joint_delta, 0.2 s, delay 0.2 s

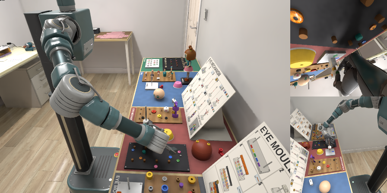R joints 57 59 -99 70 -33 82 -83, 404 -214 62, 0 100 0, -67 0 -75, 2, tips 18 34 107, 18 57 109, 6 45 63, -10 43 56, -22 42 51. Torso joints 754. Base. Camera 473 -873 615, -8 85 -52, 100 8 -4

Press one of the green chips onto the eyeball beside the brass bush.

R500501500498500502499498t500503498i501496498m500500503r500498504l501499502 B500500500
